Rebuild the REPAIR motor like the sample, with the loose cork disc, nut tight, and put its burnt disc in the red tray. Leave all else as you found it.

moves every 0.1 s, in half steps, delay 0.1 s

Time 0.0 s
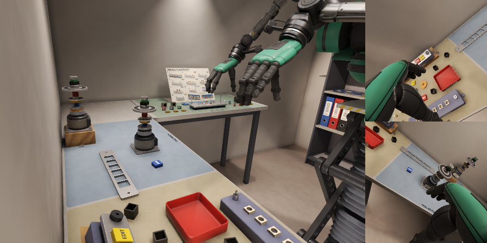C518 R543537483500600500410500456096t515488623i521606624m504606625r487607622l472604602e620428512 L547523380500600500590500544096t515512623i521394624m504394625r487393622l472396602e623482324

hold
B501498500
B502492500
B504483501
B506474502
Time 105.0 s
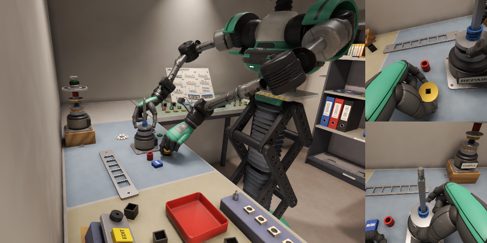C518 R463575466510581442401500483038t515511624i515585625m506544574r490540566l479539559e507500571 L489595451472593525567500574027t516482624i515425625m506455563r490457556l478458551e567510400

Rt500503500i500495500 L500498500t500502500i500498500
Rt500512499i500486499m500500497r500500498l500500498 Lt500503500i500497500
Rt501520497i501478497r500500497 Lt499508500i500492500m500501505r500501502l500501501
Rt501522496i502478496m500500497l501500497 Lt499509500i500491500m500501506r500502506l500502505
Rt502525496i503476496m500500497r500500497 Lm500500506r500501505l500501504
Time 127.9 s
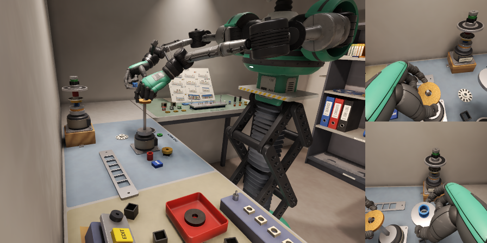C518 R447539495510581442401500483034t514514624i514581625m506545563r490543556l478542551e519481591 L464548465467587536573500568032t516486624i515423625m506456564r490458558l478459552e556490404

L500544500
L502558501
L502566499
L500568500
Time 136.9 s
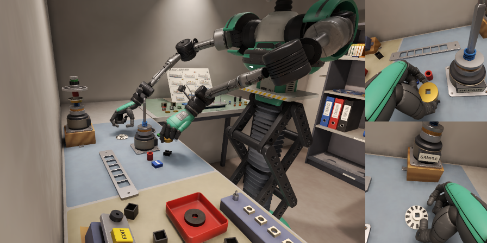C518 R431590494502593464400500495017t517524606i517568607m506544574r490540566l479539560e503498565 L489577451472593525567500574024t515481624i515427625m506456565r491459558l479459552e566499394

Ri500501500 L499386502500502500500
Ri500501500m500500501 L498384501
L483390508m500499499r500498499
L462398517
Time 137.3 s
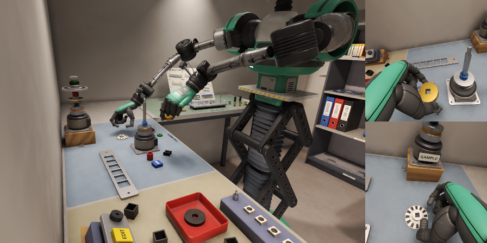C518 R431590494502593464400500495017t517525607i517569607m506543574r490540566l479539560e503498564 L488554451472593525567500574024t515481624i515427625m506455563r490458556l478459551e566488390

L440424529500502500500
L422454535
L427482534
L444494524500500500500
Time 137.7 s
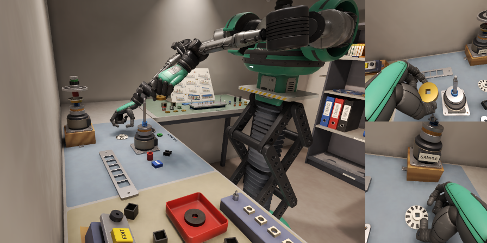C518 R431590494502593464400500495017t517525607i517570607m506543575r490540566l479539560e503498565 L476541457473593526568500573025t515481624i515427625m506455563r490457556l478459551e559484399

L470498512
L488498505
hold
hold
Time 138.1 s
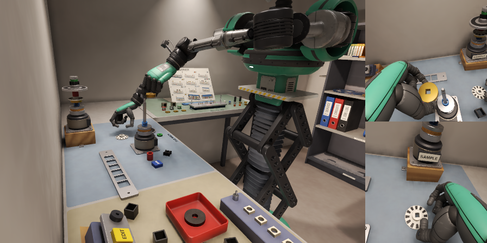C518 R431590494502593464400500495017t517525607i517570607m506543575r490540566l479539560e503498565 L470540460473593525568500573025t515481624i515427625m506455563r490457556l478459551e557484402

hold
R500512494 L489500509500498500500
R499526487 L478500521500496500500
R501538482 L471504529500496500500
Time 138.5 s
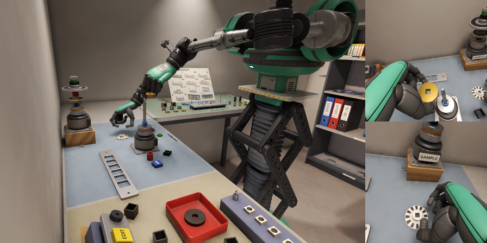C518 R431592494502593464400500495017t517525607i517570607m506543575r490540566l479539560e503500563 L469541461472593525568500574025t515481624i515427625m506455563r490457556l478459551e555484405

R500540484e493522465 L472510528500496500500
R501534488e495516472 L481516518
R500520494502500501500e498512483 L494520507
R500514500 L500524500
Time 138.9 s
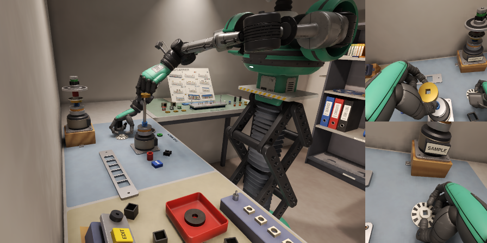C518 R431599491502593464400500495017t517525607i517570607m506543575r490540566l479539560e503504557 L464543465472593525566500575025t515481624i515427625m506455563r490457556l478459551e553486411

R502510499 L502524501
L502526501
Rt500499500 L500528500
L500540500
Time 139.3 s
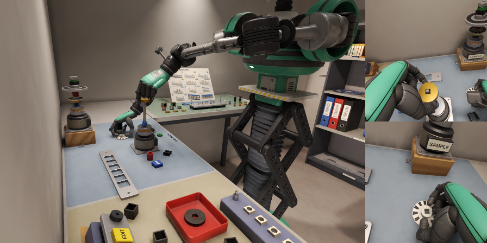C518 R431600491502593464400500495016t517525606i517570607m506543575r490540566l479539560e503505557 L464548465472593525566500575025t515480624i515427625m506455563r490457556l478459551e553489412

L500550500
L500560500e503538511
Rt500499501 L500564500e509554513
L502558501e513560512
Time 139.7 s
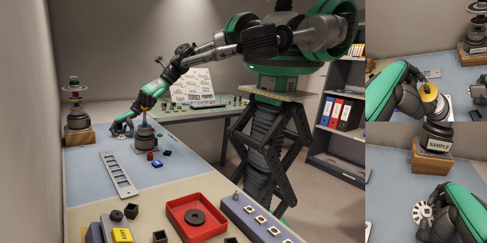C518 R431600491502593464400500495017t517525606i517569607m506543575r490540566l479539560e503505557 L464559465472593525566500575025t515480624i515427626m506455563r490457556l478459551e553496414

L502546499e511550511
Ri500500501 L501534498e508532508
Rt500499501 L500522500
L500510500
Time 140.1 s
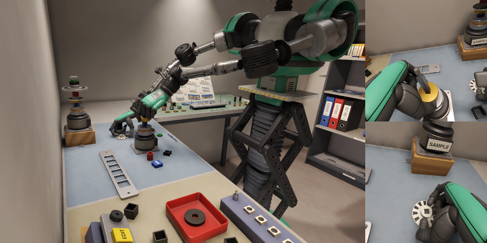C518 R431600491502593464400500495017t517525606i517569607m506543575r490540566l479539560e503505557 L464568465472593525566500575025t515480624i515427626m506455563r490457556l478459551e555503416

hold
Ri499501501
hold
Rt499499501
Rt500505500i500495500 L500502500t500493499i501508499
R500502500 Lt499500500i500501500
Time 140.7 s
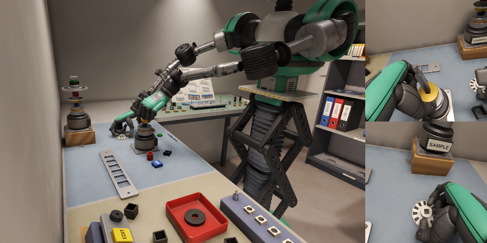C518 R431600491502593464400500495016t517525607i517568608m506543575r490540566l479539560e503505557 L464569465472593525566500575025t515480624i515427626m506455563r490457556l478459551e555503416

R500500500 L500500500t500501500i500499500
R500500500i501495500 Lt500502500i500498500
Rt499499499i500498499m500500499 Lt500502500i500498500
Rt500502499i501496498m500500497r500500498l500500498 Lt500503500i500498500
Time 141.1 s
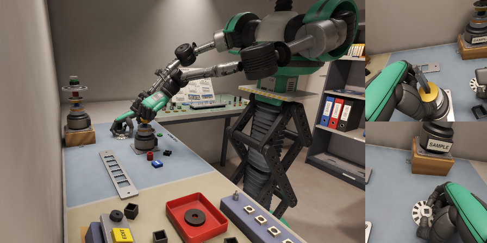C518 R431600491502593464400500495011t517528607i518564608m506543574r490540566l479539560e503505557 L464569465472593525566500575028t515483624i515424626m506455563r490457556l478459551e555503416

Rt500505497i501494496r500500497 L502490499t500505500i500495500m500501504r500502504l500501502
Rt501506498i501494497m500500497l500500497 L505476495t500503500m500502507r500501504l500502505
R500494500i501494498m500500497r500500497 L514462481t500502500m500502507r500502507l500501504
R500484500t500502499i500496499m500500497r500500497l501500498 L525454463m500500507
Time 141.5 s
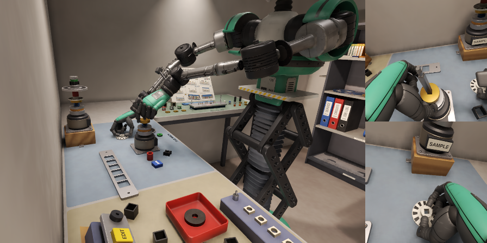C518 R431600491502593464400500495010t518529606i518564607m506544571r490540563l479539557e503504557 L465565464472593525566500575033t515486624i515420626m506457569r490459560l478460555e556502413

R500464500m500500497l501501498 L533464439m500500505r500500503l500500502
R500442500m500500497r500500497l500501498 L539486419r500500502
R500418500m500500497r500501498l500501498 L540510407r500500502
R500396500t500502499i501495498 L540528407l501500502
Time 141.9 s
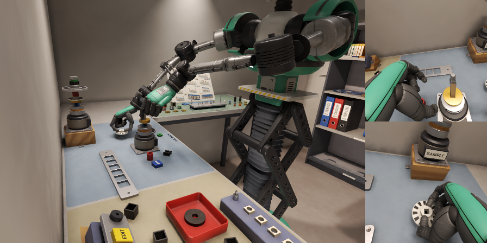C518 R431590491501593464400500495010t518529606i518564608m506544567r491540559l479540554e502499562 L472561449472593525566500575034t515487624i515419626m506457574r490459564l478460557e563499398

R500382500m500501498r499501499l500501499e501436542 L534550422500502500500r500500502
R500378500t500503499i501494498r499501498l500501499e504436538 L524574442
R502378501t500504498m500501498l500501498e507444535 L511588468l500500501
R502380499t500505498i501493497r500501498e513452535 L501590488l500501501
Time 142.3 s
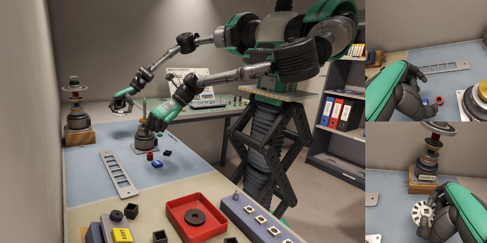C518 R431566491501593464400499495010t518529606i518564608m506545565r490542558l478541552e503486570 L477574437472593525567500575034t515487624i515419626m506457574r490459566l479460559e570503391

R517384492t500506497i501492496e516460533 L498578501r500501500
R537394479m500500499r500501499l500500499e514466526 L497554503
R565420466501498498500 L499532502
R588452451 L500512500500500500500
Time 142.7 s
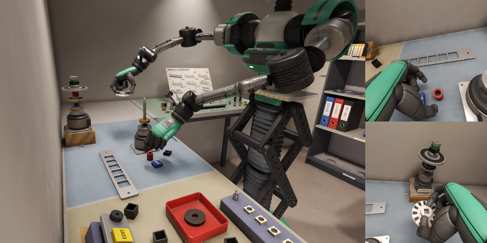C518 R438545487502593464400500495010t518529606i518564608m506545563r490542556l478542551e506480576 L477587437472593525567500575034t515487624i515419626m506457574r490460566l479461560e570509396

R600480446 L500502500
R600496446
R585500455
R563502465
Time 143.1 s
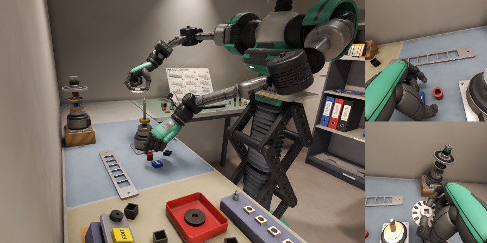C518 R457543477502593464400500495010t518529606i518564608m506545563r490543556l478542551e506480576 L477587437472593525567500574034t515487624i515419626m506457574r490460566l479461560e570509396

R539502479
R517500490t500504498i501494497r500501499
Rt500502499i501496498r500501500
Rm500500501r500500501l500500501
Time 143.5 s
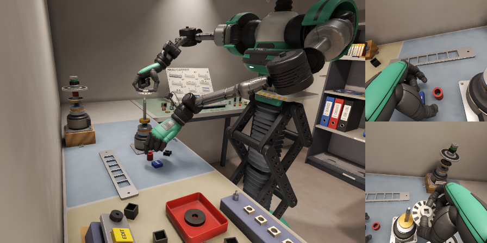C518 R462543474502593464400500495010t518529606i518564608m506545563r490543556l478542551e505481575 L477587437472593525567500574034t515487624i515419626m506457574r490460566l479461560e570509396

hold
R501500498m500500502e497492495 L500502500t500497500i500503500
R500500485500498500500 L495516505t500495500i500508500
R502498471 L489532509i500505500
R501500459 L486542513t500496500i500506500
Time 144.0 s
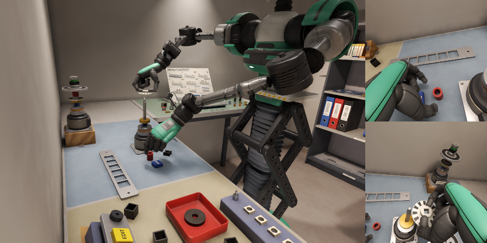C518 R462543472503593464400500494010t518529606i518564608m506545565r490543557l478542552e504480572 L476589437472593525567500574028t515484624i515424626m506457574r490460566l479461560e569510398

R500504454 L485542510t500496500i500505500
R501512467 L487532509t500496500
R502520484 L494522507t500496500
R502524499 L499510504i500504499
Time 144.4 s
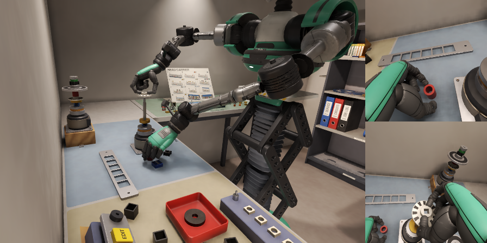C518 R462544465503593464400500494010t518529606i518564608m506545565r490543557l478542552e501481566 L473597439472593525567500574021t515479624i515429626m506457574r490460566l479461560e567514404

R502526501 L501506502i500501500
R500526500 Lt500498500
R498528499 Li500499500
R498532501
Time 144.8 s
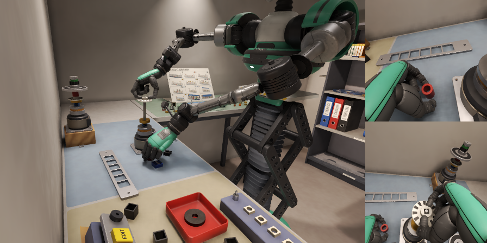C518 R463550465503593464400500494010t518529606i518564608m506545565r490543557l478542552e501483565 L473597440472593525567500574019t515477624i515430626m506457574r490460566l479461560e567514404

R498542501
R500554500e497516489
R500560500e496518484
R500556500
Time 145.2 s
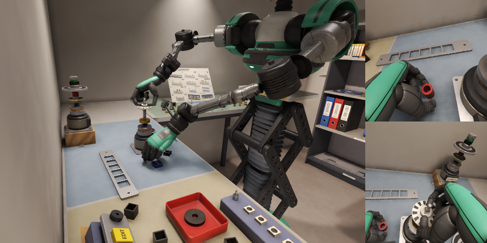C518 R463559465503593464400500494010t518529606i518564608m506545565r490543557l478542552e500487563 L473597440472593525567500574019t515477624i515430625m506457574r490460566l479461560e567514404

R498544499i501494498 Lt501498500
R500532500i501495498m500500499l501500500
R500522500
hold
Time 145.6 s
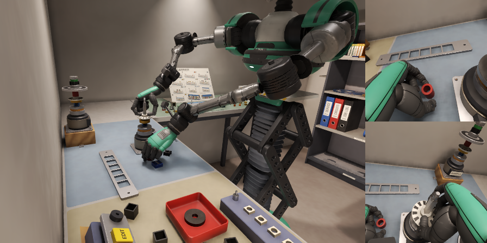C518 R463567465503593464400500493010t518529606i518564608m506545565r490543557l478542552e500490562 L473597440472593526567500574019t515477624i515430625m506457574r490460566l479461560e567514404

Rm500500501 Lt500498500
Rr500500501l500499501
hold
hold
Rt500501499i500498499 L500502500t500494500i500505500
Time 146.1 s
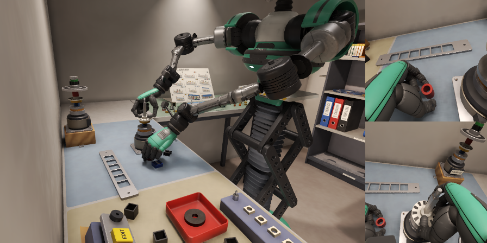C518 R463568465502593464400500494010t518529606i518564608m506545565r490543558l478541553e500490562 L473597440472593526567500574019t515477624i515430625m506457574r490460566l479461560e567514404

Rt499500500i500499500r500500499l500501499 Lt500495500
R498498499t500499500i500501500 L501500498t500495500i500505500
R498496499t500498500i500502500 L501500498t499495500i500505500
R500496500t500497500i500502500 Li500505500
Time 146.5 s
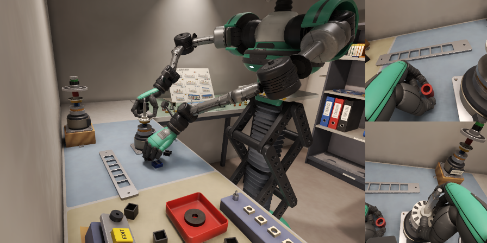C518 R462568465503593464400500494012t518528607i518565608m506545565r490543557l478542552e500490562 L473597440472593525567500574011t516472625i515435626m506457574r490460566l479461560e567514404

R499492502t500497500i500503499 Lt499495500i500505500
R500482508t499492500i499508499m500499503r500500502l500500501 Lt500497499i500503499
R498470516t499492500i499509500m500499505r500500504l501498505 Lt500492498i501507498m500500499r500499498l500500499
R496460536t499494500i499507500m500499507l501499504 Lt501488496i502511496m500500497r500500497l501500497
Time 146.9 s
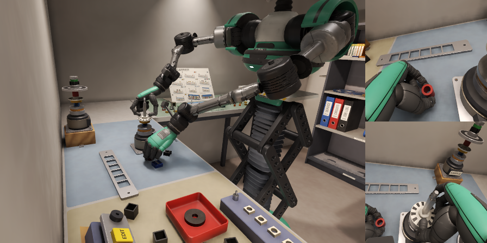C518 R462564467502593464400500494023t517521607i517573607m506544568r490542559l478541553e501489564 L473597440472593525567500574009t515471625i515437626m506457574r490460566l479461559e567514404

R494458559i499503500r500498506l500499502 L500498500t500491498i501508498r500500497
R491474585m500500504l501499503e536474572 L500490500t500495499i501504499m500500497r500500497l501499497
R490492599 L500476500m500500497r500500497l500500497
R488506606500500500500r500500502 L500454500m500500497l500499498
